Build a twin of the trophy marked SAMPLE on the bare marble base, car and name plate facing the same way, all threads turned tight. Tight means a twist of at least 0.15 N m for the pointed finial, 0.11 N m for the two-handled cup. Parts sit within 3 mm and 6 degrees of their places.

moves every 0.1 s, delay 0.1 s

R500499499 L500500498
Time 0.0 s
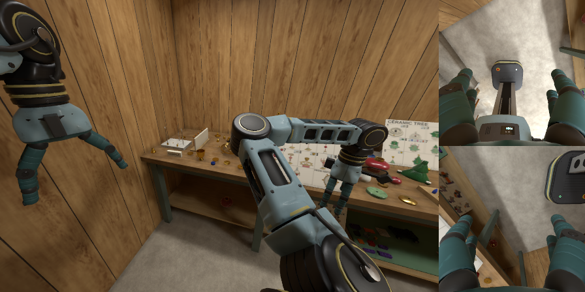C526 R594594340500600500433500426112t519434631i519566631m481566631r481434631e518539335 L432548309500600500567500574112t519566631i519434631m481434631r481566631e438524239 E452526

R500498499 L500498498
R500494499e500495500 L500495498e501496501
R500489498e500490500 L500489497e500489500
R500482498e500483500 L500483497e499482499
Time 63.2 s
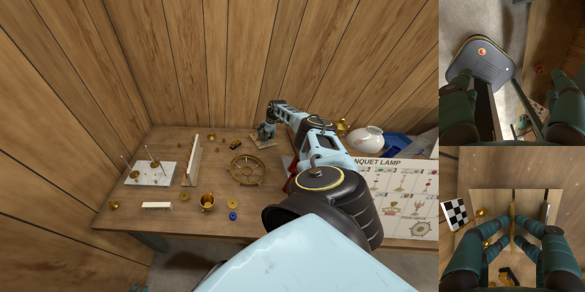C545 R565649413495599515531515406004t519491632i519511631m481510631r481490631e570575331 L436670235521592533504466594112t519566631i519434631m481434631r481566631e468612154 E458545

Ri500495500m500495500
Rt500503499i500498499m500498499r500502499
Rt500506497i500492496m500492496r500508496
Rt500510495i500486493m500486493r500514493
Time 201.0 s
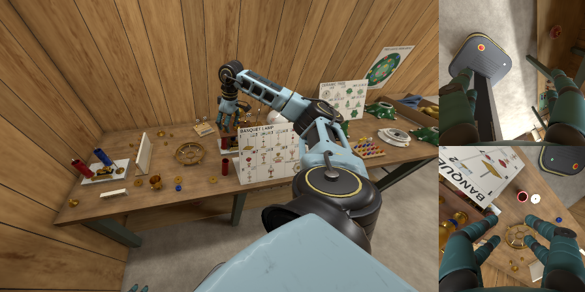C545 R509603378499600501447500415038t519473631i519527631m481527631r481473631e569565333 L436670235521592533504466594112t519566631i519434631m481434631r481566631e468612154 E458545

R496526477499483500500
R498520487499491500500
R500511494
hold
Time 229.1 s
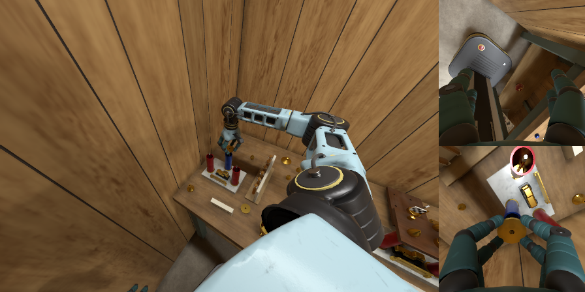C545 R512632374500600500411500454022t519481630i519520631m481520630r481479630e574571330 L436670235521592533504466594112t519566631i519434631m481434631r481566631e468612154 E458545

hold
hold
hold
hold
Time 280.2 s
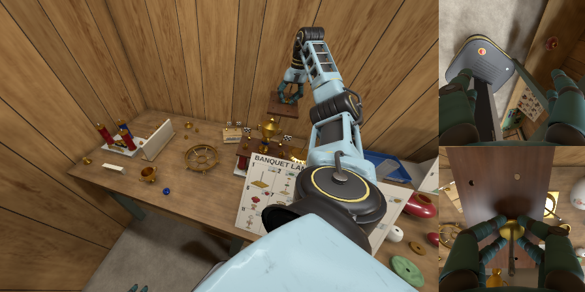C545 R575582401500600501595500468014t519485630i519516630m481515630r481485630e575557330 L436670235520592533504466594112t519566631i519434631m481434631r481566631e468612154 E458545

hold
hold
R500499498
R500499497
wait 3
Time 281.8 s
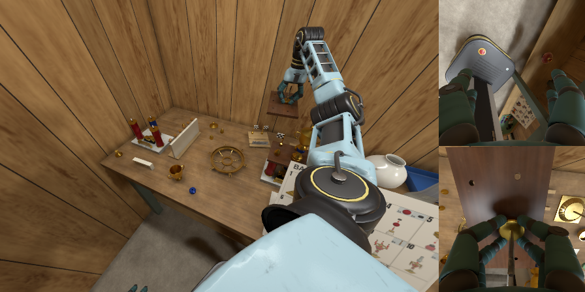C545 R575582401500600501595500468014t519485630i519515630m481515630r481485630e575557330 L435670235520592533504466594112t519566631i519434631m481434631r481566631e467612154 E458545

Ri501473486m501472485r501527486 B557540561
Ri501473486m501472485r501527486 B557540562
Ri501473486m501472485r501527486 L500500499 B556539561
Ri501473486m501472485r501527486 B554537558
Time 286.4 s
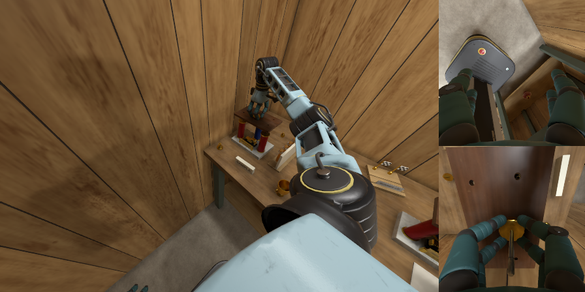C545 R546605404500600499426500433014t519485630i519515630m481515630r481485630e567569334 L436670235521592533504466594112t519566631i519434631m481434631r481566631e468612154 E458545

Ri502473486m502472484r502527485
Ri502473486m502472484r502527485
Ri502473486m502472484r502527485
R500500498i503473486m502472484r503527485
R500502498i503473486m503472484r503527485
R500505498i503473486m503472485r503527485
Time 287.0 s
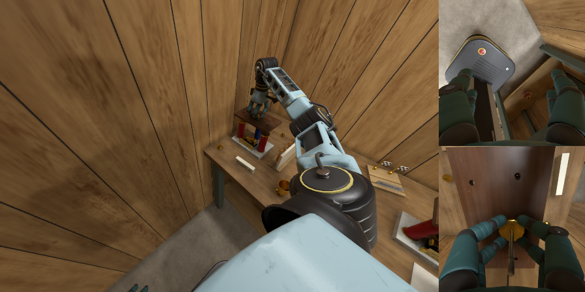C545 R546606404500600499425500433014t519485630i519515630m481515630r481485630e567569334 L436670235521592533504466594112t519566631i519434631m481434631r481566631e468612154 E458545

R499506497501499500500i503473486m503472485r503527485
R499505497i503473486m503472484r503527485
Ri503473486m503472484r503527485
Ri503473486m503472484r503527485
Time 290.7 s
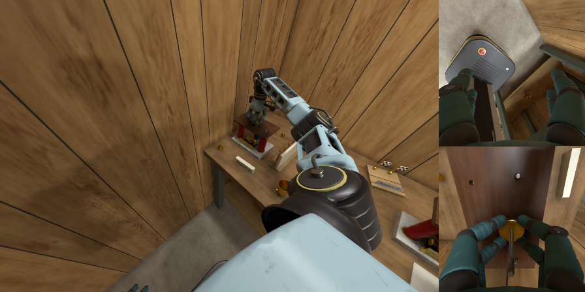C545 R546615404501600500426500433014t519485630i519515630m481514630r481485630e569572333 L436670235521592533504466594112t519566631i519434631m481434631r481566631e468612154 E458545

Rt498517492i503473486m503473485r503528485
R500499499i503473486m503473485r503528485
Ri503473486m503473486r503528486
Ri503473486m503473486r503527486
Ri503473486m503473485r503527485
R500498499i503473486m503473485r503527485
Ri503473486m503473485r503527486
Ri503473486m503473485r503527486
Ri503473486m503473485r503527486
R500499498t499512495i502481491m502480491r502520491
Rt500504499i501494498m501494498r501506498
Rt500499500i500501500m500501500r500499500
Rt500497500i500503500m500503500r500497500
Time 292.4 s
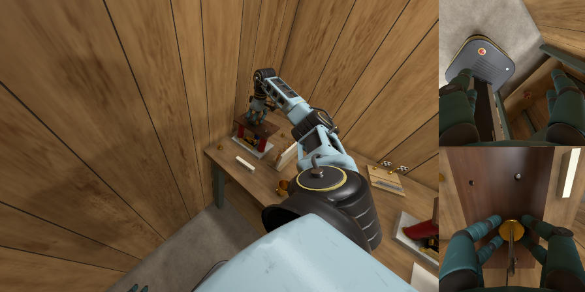C545 R546615404500600500426500433032t519475630i519524630m481524631r481476630e569571332 L436670235521592533504466594112t519566631i519434631m481434631r481566631e468612154 E458545

hold
Rm500500501
R500498499
R500494499r500501500
R499486499m500499500r500501500
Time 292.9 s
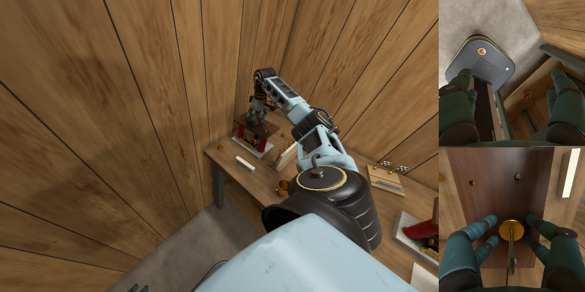C545 R546615404500600500426500433041t519471631i519528631m481529632r481471631e569571332 L436670235521592533504466594112t519566631i519434631m481434631r481566631e468612154 E458545

R499470499
R500455498
R500445498
R500445498
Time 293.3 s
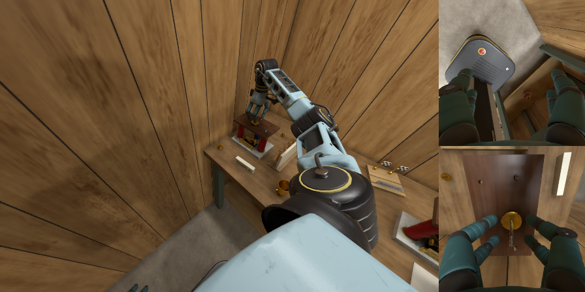C545 R546604404500600500426500433041t519471631i519528631m481528632r481472631e568569333 L436670235521592533504466594112t519566631i519434631m481434631r481566631e468612154 E458545

R500455498
R499469498
R500483498
hold
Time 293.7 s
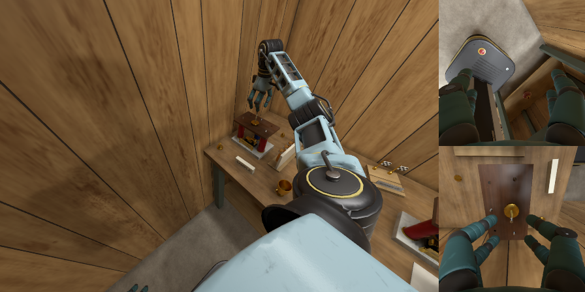C545 R546590404500600500426500433041t519471631i519528631m481528632r481472631e564564335 L436670235521592533504466594112t519566631i519434631m481434631r481566631e468612154 E458545

hold
hold
B501499499
B507493491
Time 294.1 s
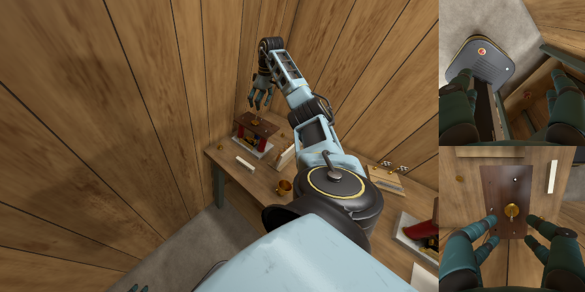C545 R546589404501600500426500433041t519471631i519528631m481528632r481472631e564563336 L436670235521592533504466594112t519566631i519434631m481434631r481566631e468612154 E458545

B517483477
B528472462
B536464451
B540459444
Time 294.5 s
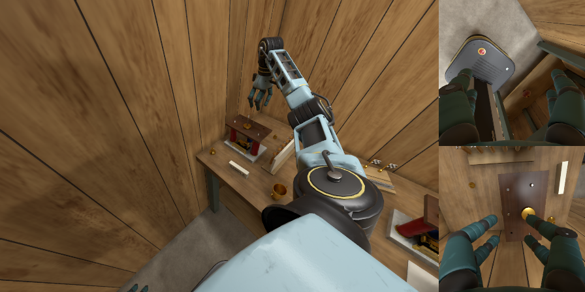C545 R546589405501600500426501433041t519471631i519528631m481528632r481472631e562563336 L436670236521592534504465594112t519566631i519434631m481434631r481566631e470612152 E458545

B540458444
B537461449
B530469458
B521480471
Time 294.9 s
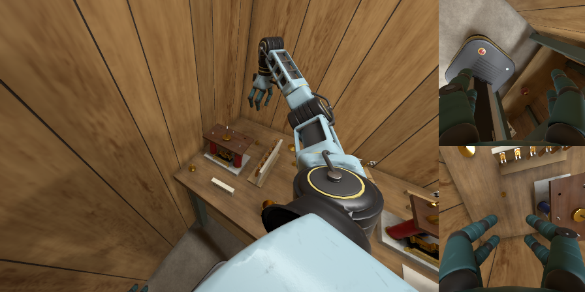C545 R546590404500600499426500433041t519471631i519528631m481528632r481472631e562563333 L436670234520592533504466594112t519566631i519434631m481434631r481566631e469612150 E458545

B509491487
hold
hold
hold
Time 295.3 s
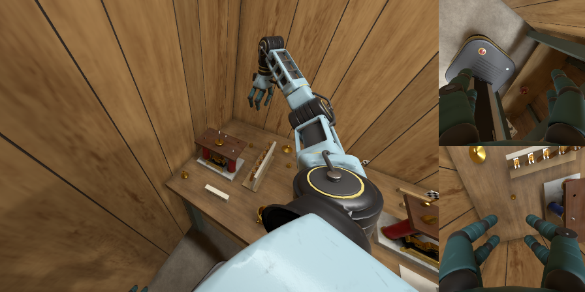C545 R546589403500600500426500433041t519471631i519528631m481528632r481472631e564563335 L436670234521592533504465594112t519566631i519434631m481434631r481566631e468612153 E458545

hold
hold
hold
hold
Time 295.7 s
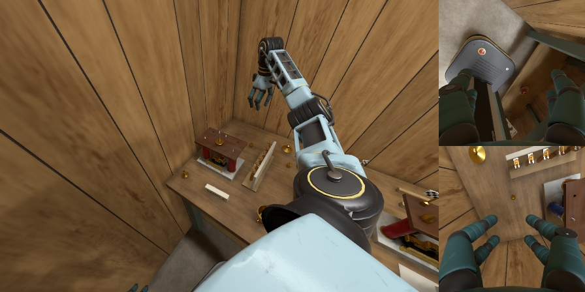C545 R546590404501600499426500433041t519471631i519528631m481528632r481472631e564563335 L436670235521592533504466594112t519566631i519434631m481434631r481566631e468612154 E458545

hold
hold
hold
R499506498500496500500
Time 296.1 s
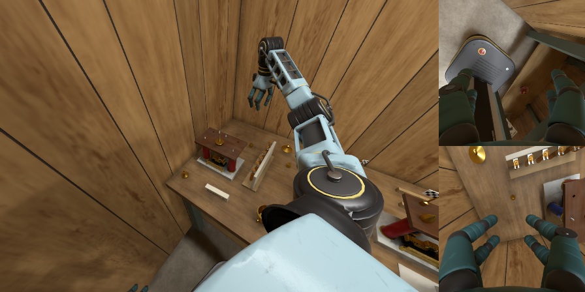C545 R546589404501600500426500433041t519471631i519528631m481528632r481472631e564563336 L436670235521592533504466594112t519566631i519434631m481434631r481566631e468612154 E458545

R499514497500491500500
R498530496500481500500
R497545496500473500500
R495558495500466500500
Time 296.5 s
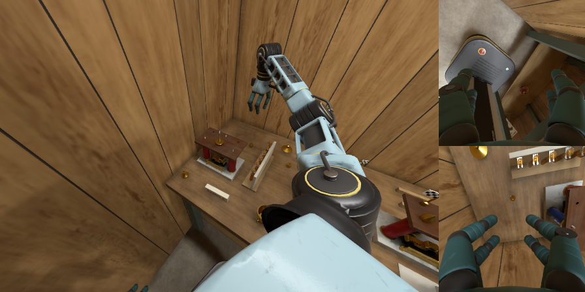C545 R545596404501600500435500424041t519471631i519528631m481528632r481472631e565565335 L436670235521592533504466594112t519566631i519434631m481434631r481566631e468612154 E458545

R495565494500462501500
R494568493500459501500
R494569493500459501500
R494566494501460501500
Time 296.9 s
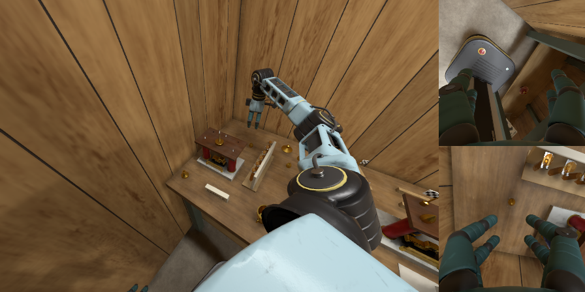C545 R543618402501600499474499403041t519471631i519528631m481528632r481472631e570571332 L436670235521592533504466594112t519566631i519434631m481434631r481566631e468612154 E458545

R495561495501464501500
R497547496501471501500
R498533496501480500500
R498517497501489500500
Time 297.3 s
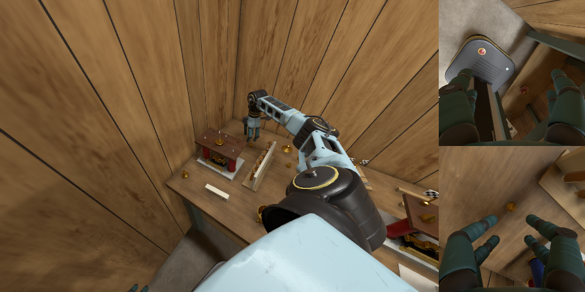C545 R542637401500600499514499401041t519472631i519528631m481528632r481472631e570576330 L436670235521592533504466594112t519566631i519434631m481434631r481566631e468612154 E458545

R499507498
hold
hold
R500499499
hold
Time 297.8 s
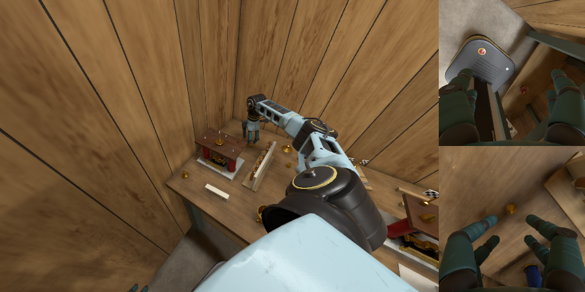C545 R542641401500600500520500402041t519472631i519528631m481528632r481472631e570577330 L436670235521592533504466594112t519566631i519434631m481434631r481566631e468612154 E458545

hold
R500505499i500499500m500498500r500502500
R500512499t500504499i500493498m500493498r500507498
R500523499t500501500i500499500m500499500r500501500
R500529499m500501500r500499500
R500528498
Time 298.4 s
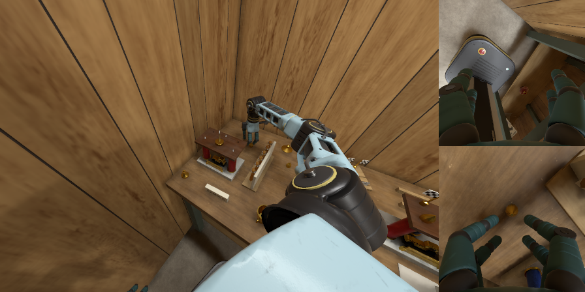C545 R541644401500600500520500402035t519474631i519525630m481524631r481476630e569579330 L436670235521592533504466594112t519566631i519434631m481434631r481566631e468612154 E458545

R500523498
R500513499
R500506499
hold
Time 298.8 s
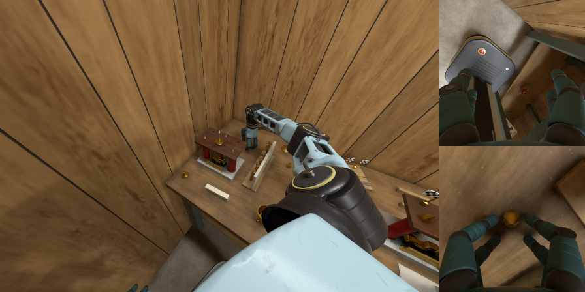C545 R542653400500600500520500402038t519473631i519527631m481527631r481474631e567582330 L436670235521592533504466594112t519566631i519434631m481434631r481566631e468612154 E458545

hold
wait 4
R500499500
hold
hold
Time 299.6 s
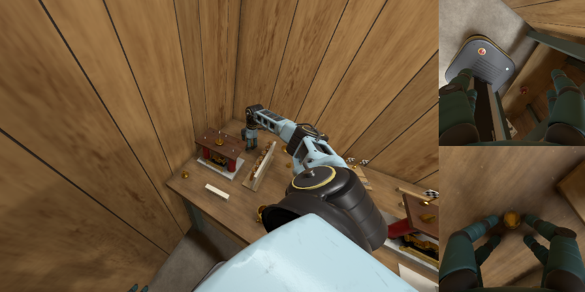C545 R542653401500600500520500402038t519473631i519527631m481527631r481473631e566582330 L436670235521592533504466594112t519566631i519434631m481434631r481566631e468612154 E458545

hold
Rt500506500i500494500m500494500r500506500
Rt500512500i500488500m500488500r500512500
Rt500512500i500488500m500488500
Rt500502499i500495499m500495499r500504499
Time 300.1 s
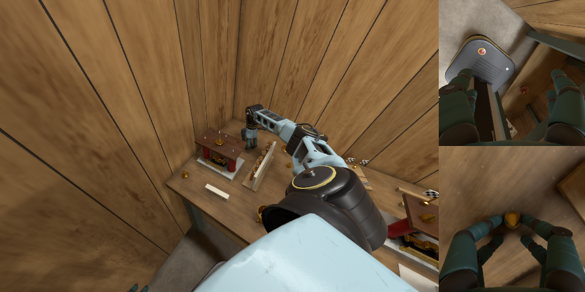C545 R542653401500600500520500402023t519481631i519520631m481520631r481480631e566582330 L436670235521592533504466594112t519566631i519434631m481434631r481566631e468612154 E458545

Rt500505498i500490496m500491497r500508497
Rt500510496i500483493m500486494r500514494
Rt500512495i500482492m500485493r500516493
Rt500514495i500481492m500488494r500513494
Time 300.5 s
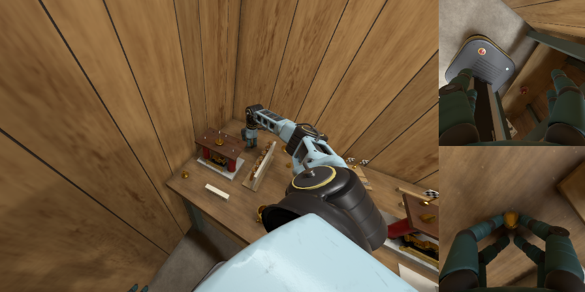C545 R542653401500600500520500402019t519482631i519517630m481507628r481492627e566582330 L436670235521592533504466594112t519566631i519434631m481434631r481566631e468612154 E458545

Rm500492497r500508497
hold
hold
R500493499
R500485498500499500500
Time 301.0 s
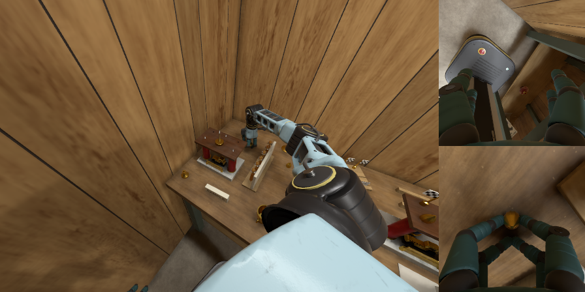C545 R542653401500600500520500402018t519483630i519517630m481506627r481494627e566582330 L436670235521592533504466594112t519566631i519434631m481434631r481566631e468612154 E458545

R497471496500497500500
R494459494500494501500
R490448491500490501500
R486441489500486500500
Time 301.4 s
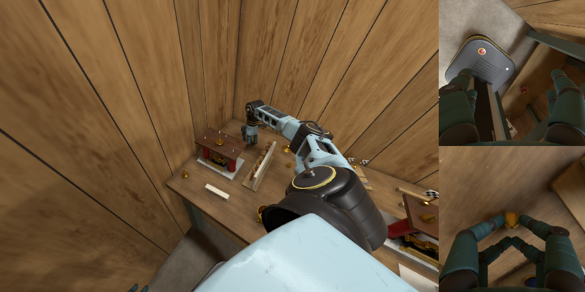C545 R541646400500600500523500403018t519483630i519517630m481506627r481494627e569579330 L436670235521592533504466594112t519566631i519434631m481434631r481566631e468612154 E458545

R483438487499484500500
R482437486499484500500
R482437486499483500500
R483436486499483500500
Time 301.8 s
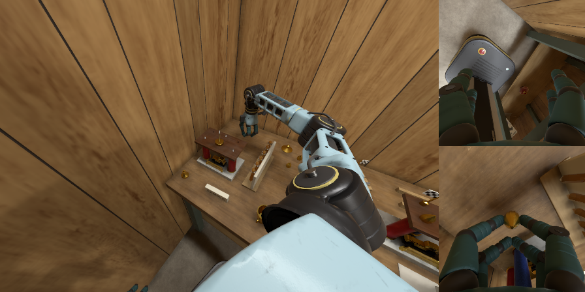C545 R536626397500600501538501408018t519483630i519517630m481506627r481494627e573573330 L436670235521592533504466594112t519566631i519434631m481434631r481566631e468612154 E458545

R483436486499483500500
R483437486499484500500
R483440487500485500500
R485446488500486500500
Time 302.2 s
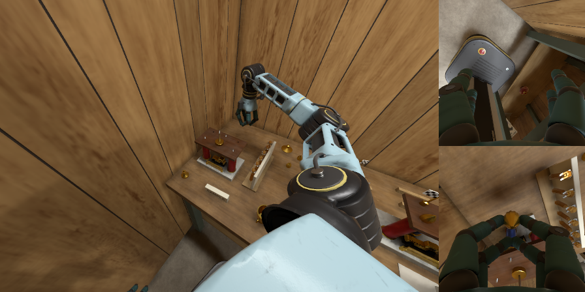C545 R530605393500600500555500417018t519483630i519517630m481506627r481494627e572568331 L436670235520592533504466594112t519566631i519434631m481434631r481566631e468612154 E458545

R488458490499489500500e489488507
R492470492499492500500e492490505
R496483495e497492502
hold
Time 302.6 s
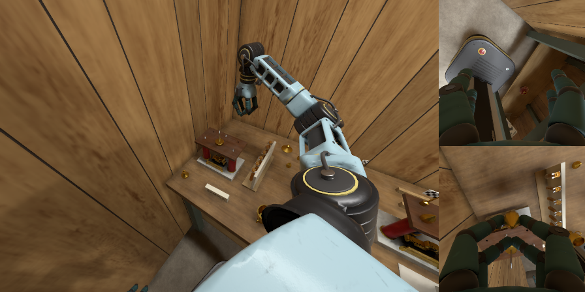C545 R526590390500600500566500425018t519483630i519517630m481506627r481494627e569565334 L436670235521592533504466594112t519566631i519434631m481434631r481566631e468612154 E458545

hold
hold
hold
B498499505
